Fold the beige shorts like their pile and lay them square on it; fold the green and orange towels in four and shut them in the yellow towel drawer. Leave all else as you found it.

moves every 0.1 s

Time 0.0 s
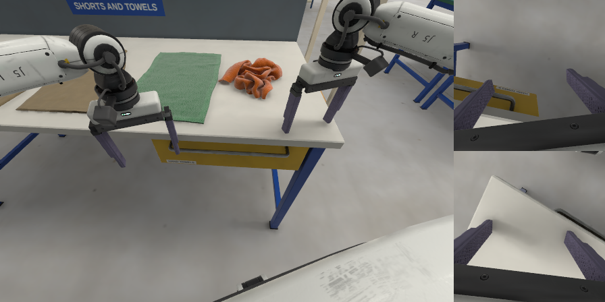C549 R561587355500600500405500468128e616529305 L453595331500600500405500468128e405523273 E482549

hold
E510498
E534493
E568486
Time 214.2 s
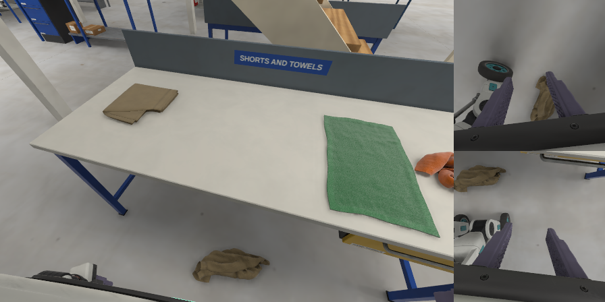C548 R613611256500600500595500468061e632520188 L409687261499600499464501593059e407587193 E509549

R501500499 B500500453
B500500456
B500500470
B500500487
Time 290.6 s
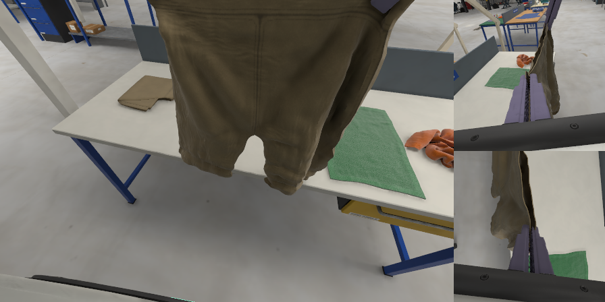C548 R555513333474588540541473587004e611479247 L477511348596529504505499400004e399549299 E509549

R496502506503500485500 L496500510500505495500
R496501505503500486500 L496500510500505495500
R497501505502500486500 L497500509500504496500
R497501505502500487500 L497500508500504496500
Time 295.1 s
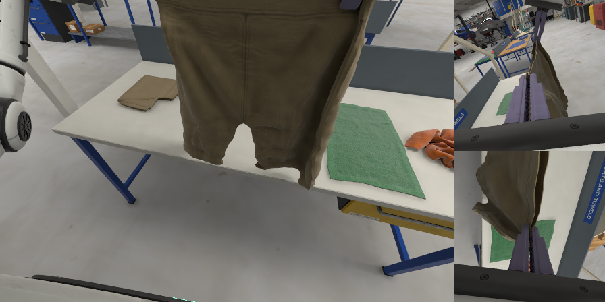C548 R551514345517587547522450584004e588471258 L473511363599512490487525404004e412544307 E509549

R500500515 L499500514516501498500
R500500514 L499500513516500497500
R499499513501500499500 L499500512515500497500
R499499512 L499499511514501498500
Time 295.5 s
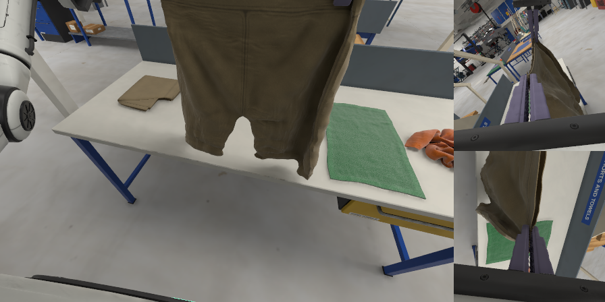C548 R550514351518587547522450584004e585472263 L473512369599511492488547413004e415540309 E509549

R500499511 L499499510512501499500
R500499509 L499500509510500499500
R500499507 L499500507509500498500
R500500504 L499500504506500499500
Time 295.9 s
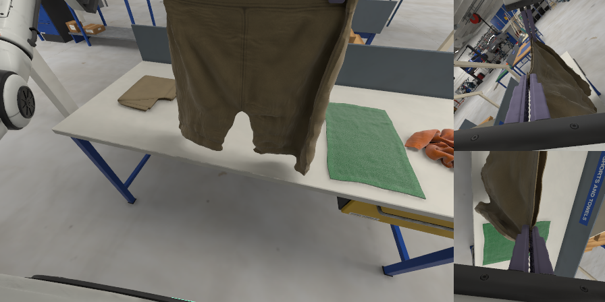C548 R550514355518586547522450584004e583474265 L472511373599510492488561421004e417535310 E509549

hold
hold
hold
hold
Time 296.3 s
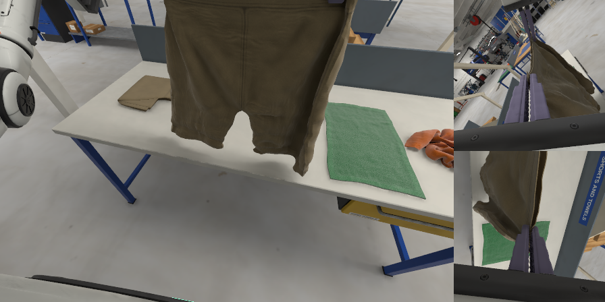C548 R550514355518586547522450584004e583474266 L472512373599510493488562423004e418535311 E509549

hold
hold
hold
hold
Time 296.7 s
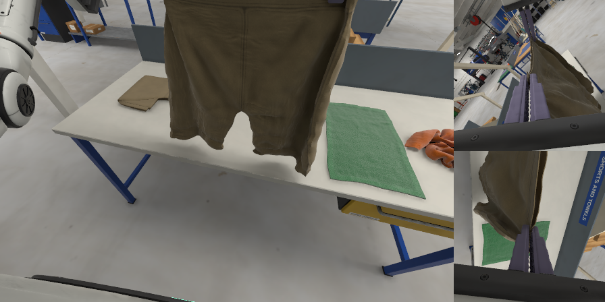C548 R550514355518586547522450584004e583474266 L472512373599510493488562422004e418535311 E509549

hold
hold
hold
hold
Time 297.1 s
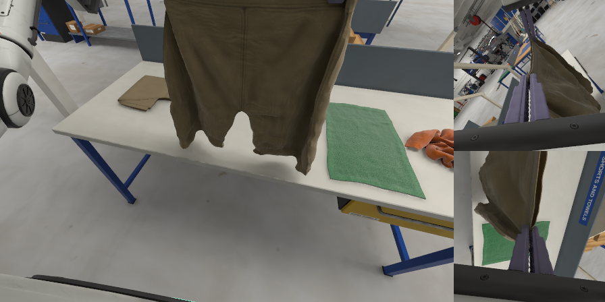C548 R550514355518586547522450584004e583474265 L472512373599510493488562422004e418535311 E509549

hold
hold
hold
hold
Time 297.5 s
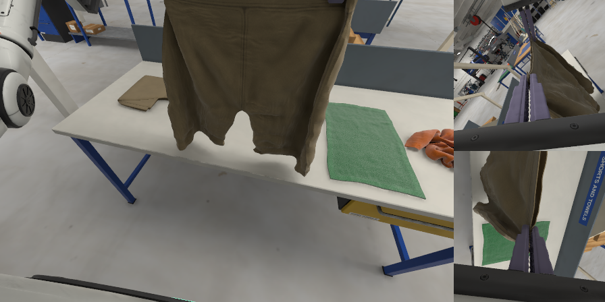C548 R550514355518586547522450584004e583474265 L472512373599510493488562422004e418535311 E509549

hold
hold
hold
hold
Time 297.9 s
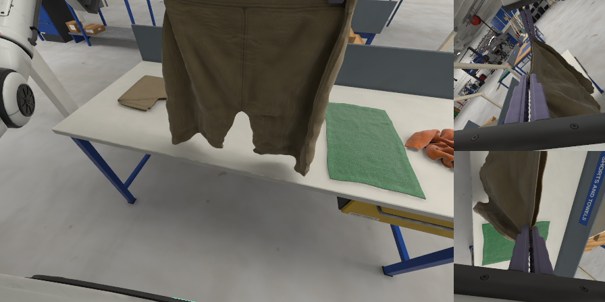C548 R550514355518586547522450584004e583474265 L472512373599510493488562422004e418535311 E509549

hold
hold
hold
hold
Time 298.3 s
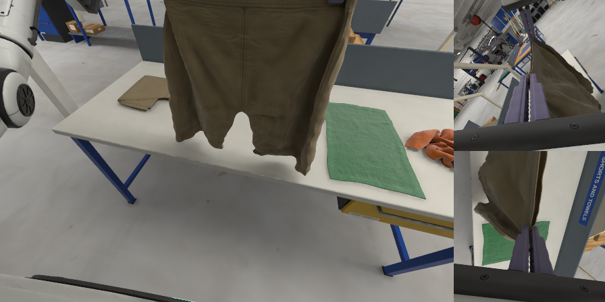C548 R550514355518586547522450584004e583474265 L472512373599510493488562422004e418535311 E509549

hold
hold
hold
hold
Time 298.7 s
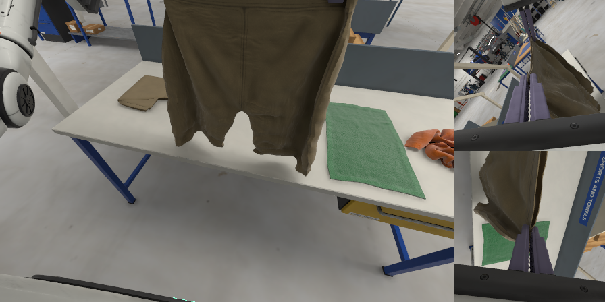C548 R550514355518586547522450584004e583474265 L472512373599510493488562422004e418535311 E509549

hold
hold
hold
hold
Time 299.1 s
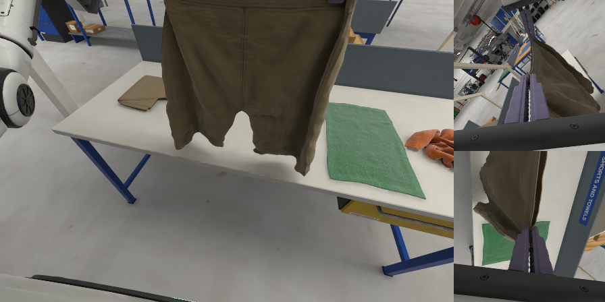C548 R550514355518586547522450584004e583474265 L472512373599510493488562422004e418535311 E509549

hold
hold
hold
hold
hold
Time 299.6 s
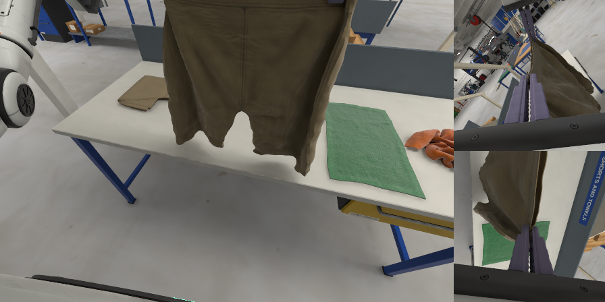C548 R550514355518586547522450584004e583474265 L472512373599510493488562422004e418535311 E509549

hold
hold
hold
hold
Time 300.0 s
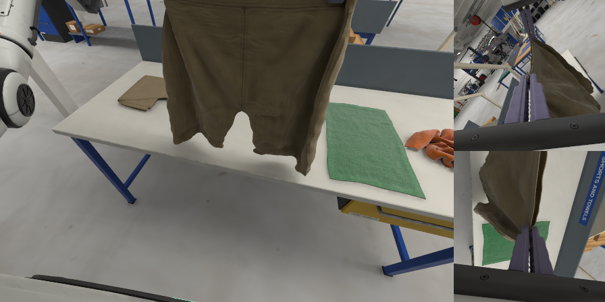C548 R550514355518586547522450584004e583474265 L472512373599510493488562422004e418535311 E509549

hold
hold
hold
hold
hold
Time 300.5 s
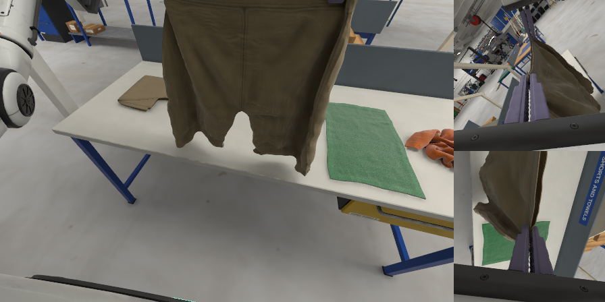C548 R550514355518586547522450584004e583474265 L472512373599510493488562422004e418535311 E509549

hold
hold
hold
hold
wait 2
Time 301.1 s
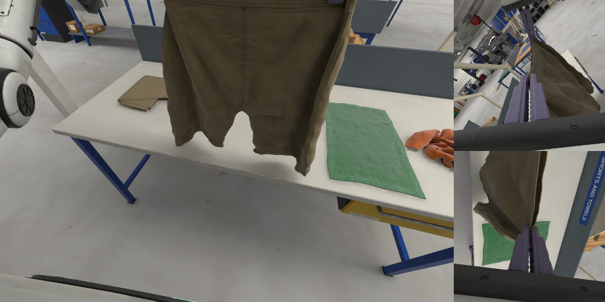C548 R550514355518586547522450584004e583474265 L472512373599510493488562422004e418535311 E509549

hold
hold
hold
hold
R500505503500499500500 L500505503498497500500
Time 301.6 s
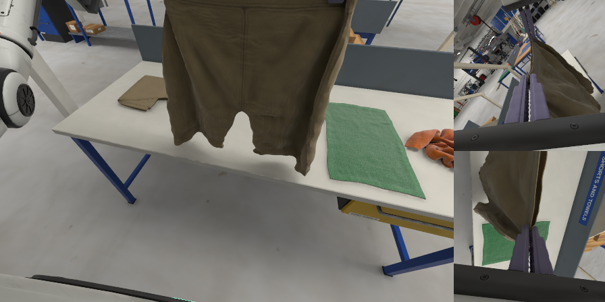C548 R550514355518586547522450584004e583474265 L472512373599510493488562422004e418535311 E509549

R500511506500499501500 L500511507495494501500
R501515509501499501500 L500515510494493501500
R501516509 L500516511494493501500
R501517510501500501500 L501517512493492501500
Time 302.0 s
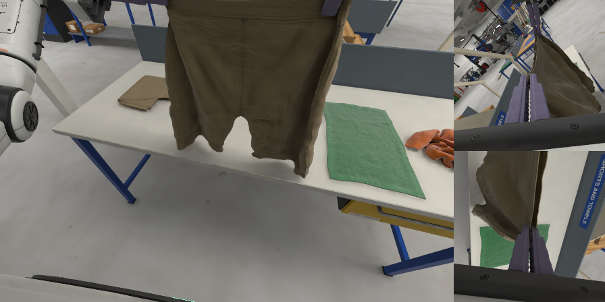C548 R550520359516586548521450584004e584476268 L472518377599512501494555417004e415542309 E509549

R501519512501499502500e503505505 L501519514492490501500
R502522514 L501522516492489501500
R502523516501499501500 L501523518491489501500
R503524518502499501500 L502525520490489502500
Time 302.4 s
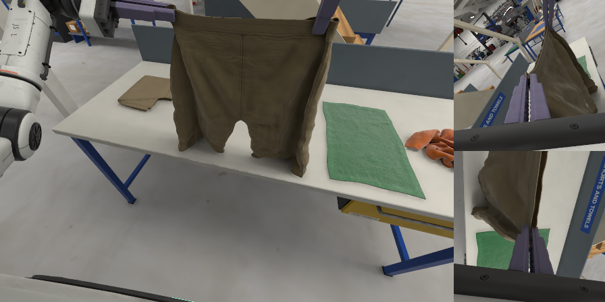C548 R551530365513586549521449584004e585479271 L473527384598514514507544410004e412550307 E509549

R503525520502499502500 L502526522491489502500
R504527521 L503527523491488502500
R504528522501499501500 L503528523490488502500
R504527523501499501500 L503528524490488502500
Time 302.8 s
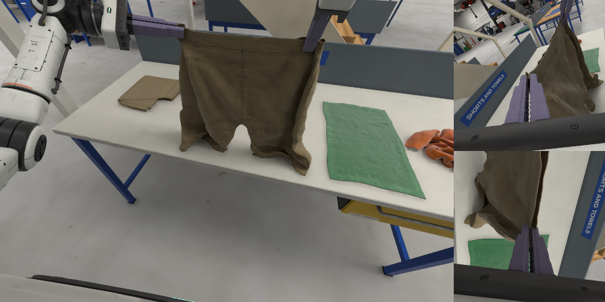C548 R552541374511586550522449583004e586486277 L475539394594520528521531407004e412554305 E509549

R505526523501499501500 L504526525491488502500
R506525523501499501500 L505525524491489502500
R506523522502499501500 L505523523491489502500
R505521521 L505521522492490502500
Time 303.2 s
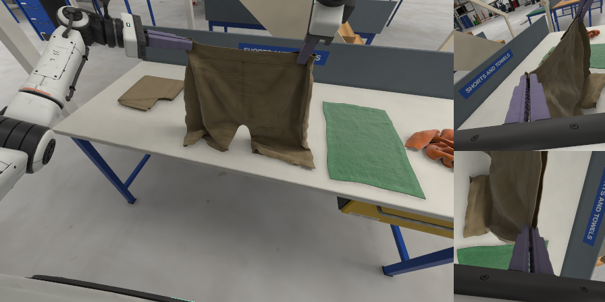C548 R554553384508585551522448583004e585494283 L477550404588528540536518408004e415555306 E509549

R505519520501499501500 L504519521494491501500
R505517518 L503518519494492501500
R505516517 L504516517494493501500
R504514516501500500500 L503514516495493502500
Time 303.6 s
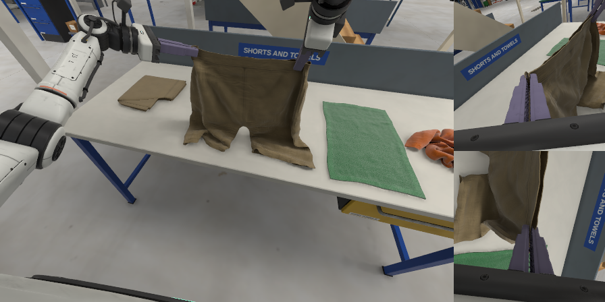C548 R556561392506585552521448583004e582502288 L479558412582533546546510412004e419554308 E509549

R504512514 L503513515496494502500
R503507508501499500500 L502508509497496501500
hold
R501499500501500500500
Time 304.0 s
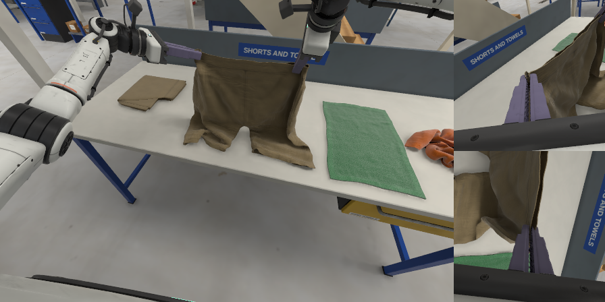C549 R557564396506585553521447582004e581505291 L480562417579536550551507414004e422553310 E509549

hold
hold
hold
R500499499
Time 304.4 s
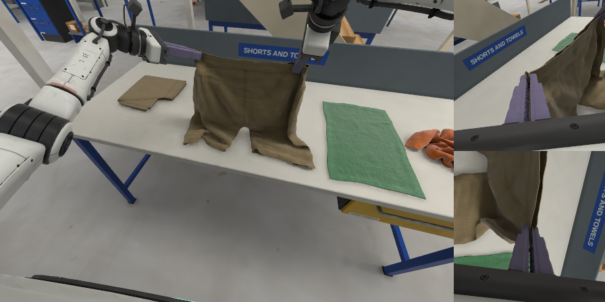C548 R557564396506585553521447582004e581505290 L480562416579536549551507414004e422553310 E509549

R500499498 L499499499 B501500500
R501499497 L500499498 B502500500
R501500497 L500500497 B503500501
R500500496 L499501496 B504500501
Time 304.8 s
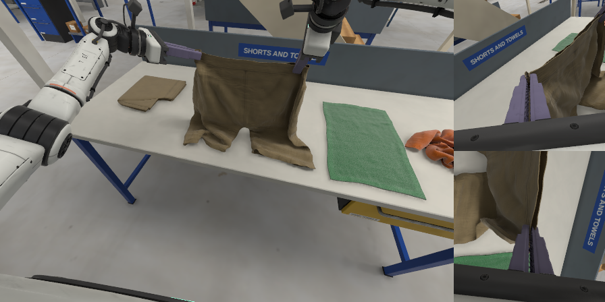C548 R557564395506585553521447582004e582505290 L480561416579536550551507414004e421554309 E509549

R500500495 L499500496 B504500501
R501499495 L500499495 B505500502
R501499494 L500499494e498508497 B506500502
R501499493500501500500 L500500494e497508497 B507500502
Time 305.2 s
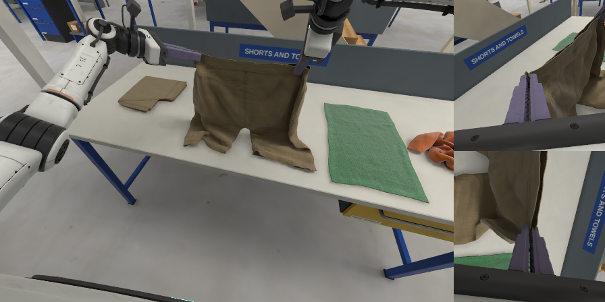C548 R557564393506585553521447582004e584503289 L480562413579536550551507414004e420557308 E509549

R501500492 L501500493 B507500502
R502500490e505491494 L501500492500501500500 B508500503
R502499489 L501499491 B509500503
R502500489 L501500491 B510500503
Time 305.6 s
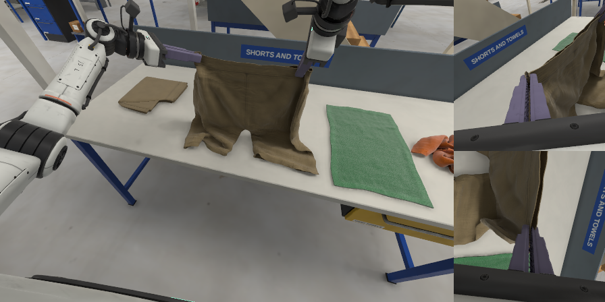C548 R558564389506584553522447582004e587499286 L481561410579536549550507414004e417559306 E509549

R502500489 L501500490 B511500503
R502500488500501500500 L502499489 B511500503
R502499486 L502500489500501500500 B511500503
R502500485 L502500488 B512500504
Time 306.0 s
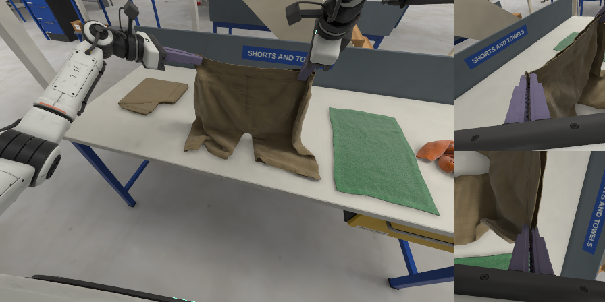C548 R558564384506584553523447582004e591496283 L482561405580536548549507413004e414562303 E509549

R502499486499501500500 L502500487 B513500504
R502501486 L501500487 B514500504
R502500484500501499500 L502500487500501500500 B514500504
R503500483 L503499486 B515500504
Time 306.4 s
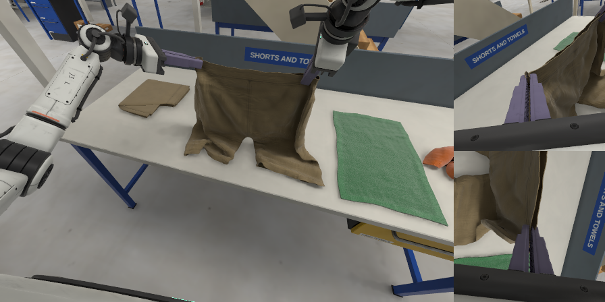C549 R559564377507585553523447582004e594493279 L483561400580536548549507413004e410565300 E509549

R503499483500501500500 L502499485500501500500 B515500504
R502500483 L502499485 B515500505
R502500482 L502500485500501499500 B515500505
R502500482500501500500 L502499485 B516500505
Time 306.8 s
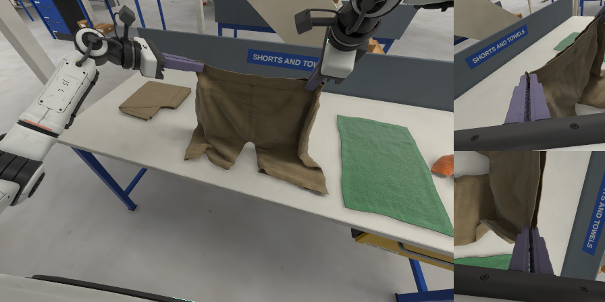C548 R560564370507584553524447581004e598490275 L484561393581536547548507412004e406567297 E509549

R503499482 L503500484500501500500 B517500505
R503500481499501500500 L503500484 B517500505
R503500481e504491489 L503500484500501500500 B517500505
R503500480500501499500e504491488 L503499483500501500500 B517500505
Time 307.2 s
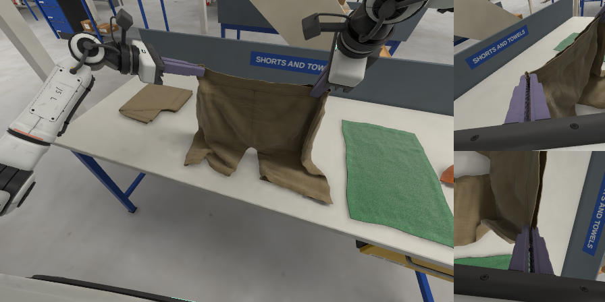C548 R561564362508585553525447581004e601487269 L485561386581536546546507412004e402569293 E509549

R503499480500502499500e506493488 L502500483500501500500 B517500505
R503500480e506494489 L503500483500501500500 B517500505
R502500481 L502500484500501500500 B517500505
R502500481500501500500 L502500484500501500500 B518501505
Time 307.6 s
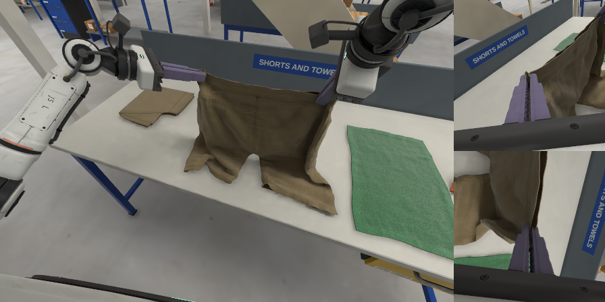C548 R562564353509584553527447580004e604484264 L487561379582536545545507411004e399570289 E509549

R502500480 L502500483500501500500 B518501505
R502500480499501500500 L502499483500501500500 B517500505
R503499480499501500500 L503500483 B517500505
R504499480500502500500 L504499483500501500500 B517500505
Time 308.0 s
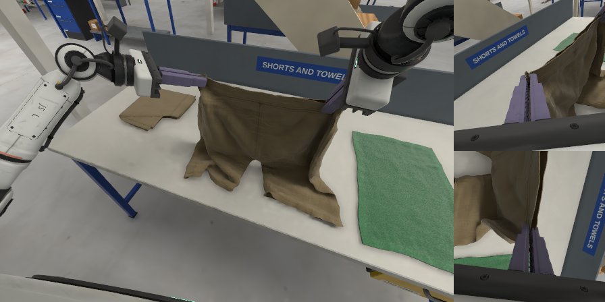C548 R563564345510585552528447580004e608483259 L488561371583536543544507410004e396571286 E509549

R502500481 L503500484 B517500505
R502501481 L502500484499501500500e496503493 B517500505
R502500481 L502500484500502500500 B516500505
R502500482500501500500e502495489 L502499485 B516500505
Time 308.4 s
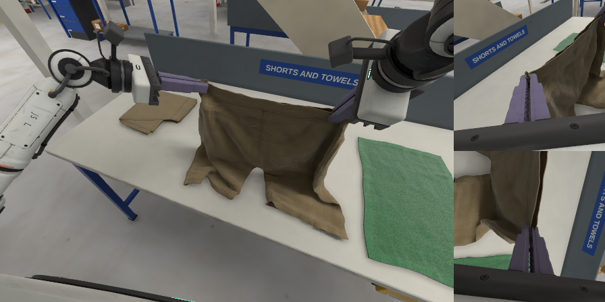C548 R564564336510585552529447580004e611482254 L490562364584536542542507410004e393572282 E509549

R502499482500502499500e501495489 L502500485 B516500505
R502500482e502497490 L502500485500501500500 B515500505
R502500483499501500500 L502500486 B515500504
R502500483 L502499486 B515500504
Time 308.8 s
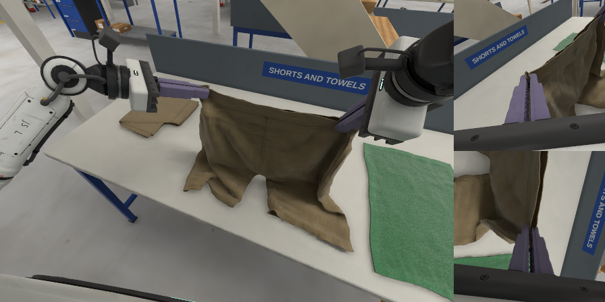C548 R565564329512585552531447579004e612481249 L491561358584536540541507409004e391572279 E509549

R501500484500501500500 L502500486500501500500 B514500504
R501500485 L501500487 B513500504
R501499485 L501499487 B513500504
R501499485500501500500 L501500488 B512500504
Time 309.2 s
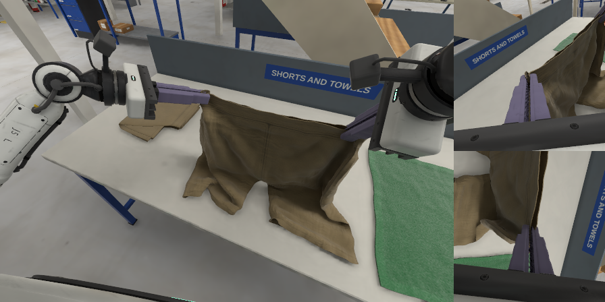C548 R566564322512585552531447579004e615481245 L492561352585536540540507409004e389572277 E509549

R501500487 L501500489500501500500 B512500504
R501500487 L501500489 B511500503
R501500488499501499500e501497493 L501500490 B510500503
R502500489e499496493 L502499491500501500500 B510500503
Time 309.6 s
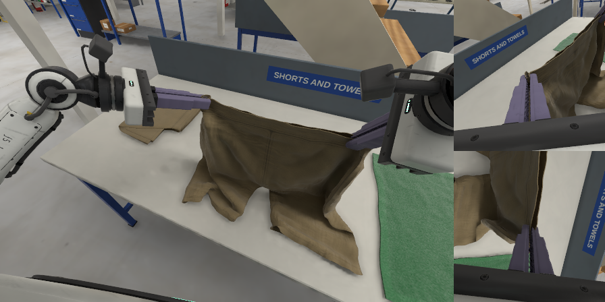C549 R566564317513585552532447578004e616481242 L492562347585536539539507408004e387571274 E509549

R501500489500501500500 L501499491 B509500503
R501500490 L501500492 B508500502
R501499491 L501500493 B507500502
R501499492 L501500493 B507500502
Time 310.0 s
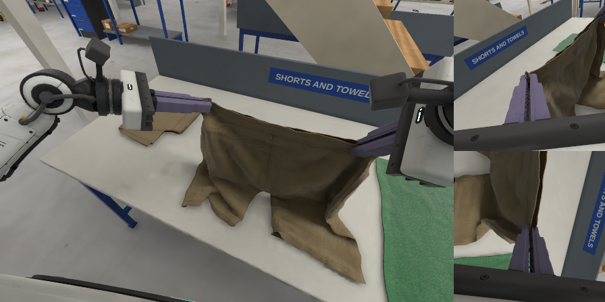C548 R567564312513585552533447578004e617481239 L493561344585536538538507408004e386571273 E509549

R500500493500501499500 L500500495 B506500502
R500500494 L500500496499501500500 B505500502
R501499495 L500499495 B504500501
R501500495 L501499496 B504500501
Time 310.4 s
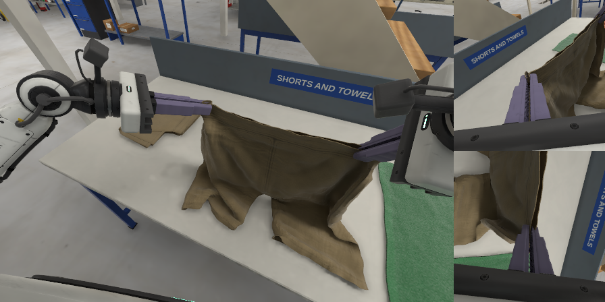C548 R567564310514584552533447578004e617481238 L493561342586536537537506407004e385570272 E509549

R501500496 L501500498
R501500498 L500500499 B502500501
R501499498 L500500499
hold
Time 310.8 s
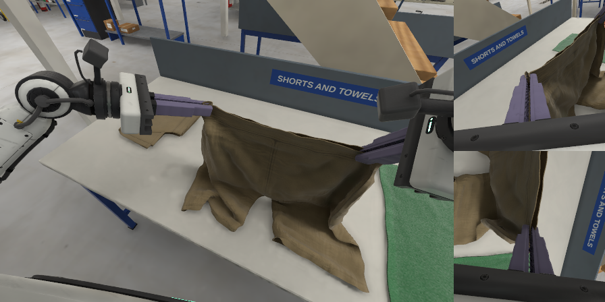C548 R567564309514585552533447578004e618481237 L494561341586536537537506407004e385570272 E509549

L500500500
hold
R500500500
hold
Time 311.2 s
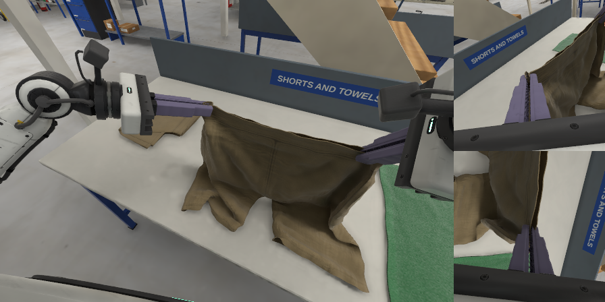C548 R567564309514585552534447578004e618481237 L494561341586536537537506407004e385570272 E509549

hold
hold
B503500500
R500500500 B513500500
L500500501 B526500500
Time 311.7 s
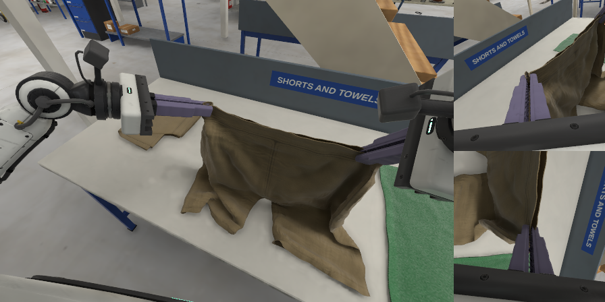C548 R567564309514584552533447578004e618481236 L494561341586536537537507407004e385571271 E509549

B533500500
B527500500
B513500500
hold
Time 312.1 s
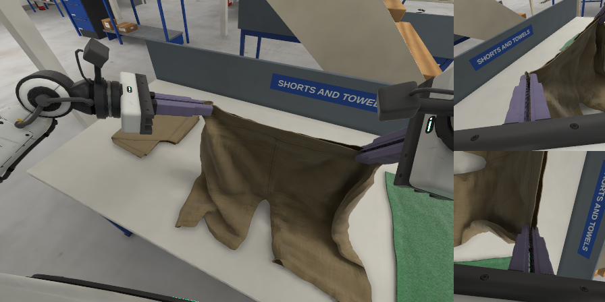C549 R567564309514585551534447578004e618481236 L494562341586536536537506407004e385570272 E509549

hold
hold
hold
hold
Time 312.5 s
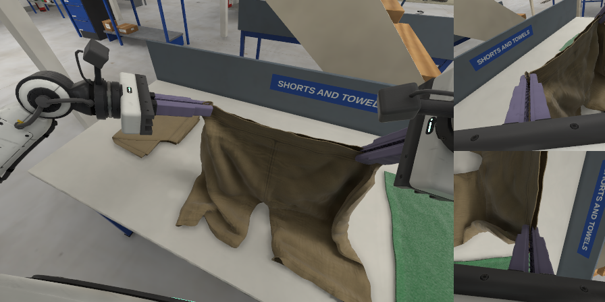C549 R567564309514585552533447578004e618481237 L494561341586536537537506407004e385570272 E509549

hold
hold
L500499500
Re500503498 Le500502502
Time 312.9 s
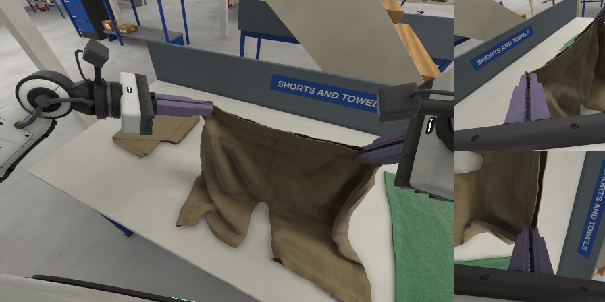C548 R567564309514585552533447578004e618481237 L494561341586536537537506407004e385570272 E509549

R500499500e501507496 Le500505504
Re501510494 Le501507505
Re500511493 Le501508506
Re500513493 Le501509507
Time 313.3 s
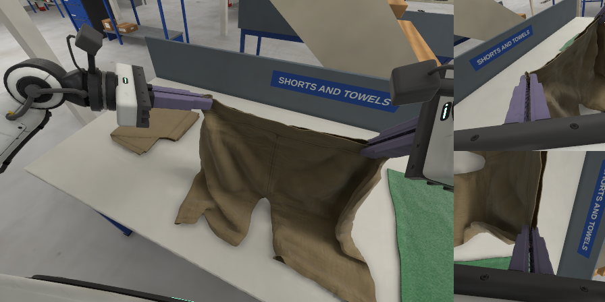C548 R567559309514585552534447578004e618480235 L494556341586536537537507407004e385568274 E509549

Re501516492 Le502511508
Re500517492 Le503512509
Re500518492 Le503513510
Re500519493 Le503513511
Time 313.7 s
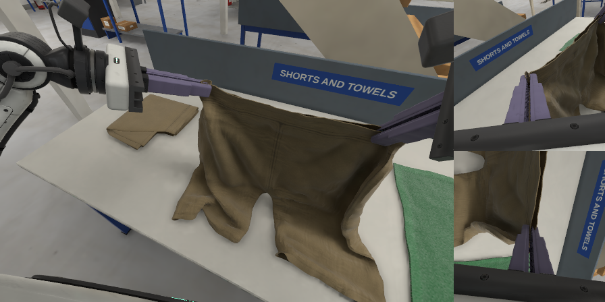C548 R567551309514585552533447578004e618479232 L494548341586536537537506407004e386565278 E509549

Re499519493 Le504513511
Re499518494 Le504512511
Re498518495 Le504512510
Re498517495 Le504511510
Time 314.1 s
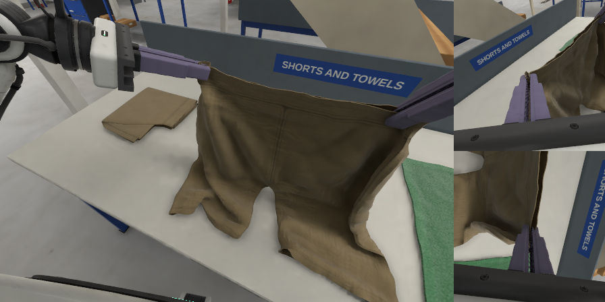C548 R567543309514585552534447578004e618479229 L494540341586536537537507407004e388563283 E509549

Re498515496 Le504509509
Re498512497 Le503508507
R500500500e499510498 Le503507506
Re499508498 Le502505504
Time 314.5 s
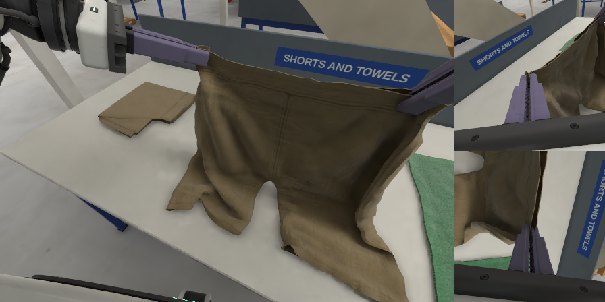C548 R567535309514585551534447578004e617478228 L494532341586536537537506407004e389559286 E509549

R500501500
L499501500
hold
hold
